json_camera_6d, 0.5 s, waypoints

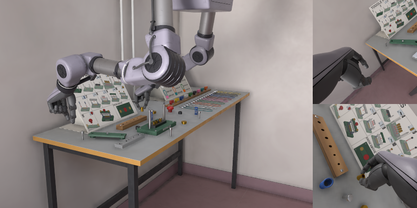R -81 15 1852, 2 92 39, -100 0 5, 3, tips 15 34 124, 21 59 125, 5 45 63, -12 43 55, -28 40 51. L -308 51 1166, 10 94 32, 71 16 -69, 15, tips 15 -25 124, 22 -67 126, 5 -44 74, -11 -40 66, -27 -38 59. Base. Camera 496, 0 -97 -23
{"right": {"position": [-0.081, 0.015, 1.852], "rotation": [-0.051, 0.394, -0.918, -0.999, -0.004, 0.054], "gripper": 0.003, "thumb": [0.015, 0.034, 0.124], "index": [0.021, 0.059, 0.125], "middle": [0.005, 0.045, 0.063], "ring": [-0.012, 0.043, 0.055], "little": [-0.028, 0.040, 0.051]}, "left": {"position": [-0.308, 0.051, 1.166], "rotation": [0.696, -0.301, 0.652, 0.711, 0.158, -0.686], "gripper": 0.015, "thumb": [0.015, -0.025, 0.124], "index": [0.022, -0.067, 0.126], "middle": [0.005, -0.044, 0.074], "ring": [-0.011, -0.040, 0.066], "little": [-0.027, -0.038, 0.059]}, "base": [0.000, 0.000, 0.000]}

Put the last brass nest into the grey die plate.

{"right": {"position": [-0.024, 0.031, 1.666], "rotation": [-0.320, 0.385, -0.865, -0.946, -0.075, 0.317], "gripper": 0.000, "thumb": [0.016, 0.040, 0.122], "index": [0.022, 0.052, 0.123], "middle": [0.005, 0.045, 0.063], "ring": [-0.012, 0.042, 0.056], "little": [-0.027, 0.040, 0.051]}, "left": {"position": [-0.308, 0.051, 1.166], "rotation": [0.696, -0.300, 0.652, 0.711, 0.159, -0.685], "gripper": 0.015, "thumb": [0.015, -0.026, 0.124], "index": [0.023, -0.067, 0.126], "middle": [0.005, -0.044, 0.074], "ring": [-0.011, -0.040, 0.066], "little": [-0.027, -0.038, 0.059]}, "base": [0.000, 0.000, 0.000]}
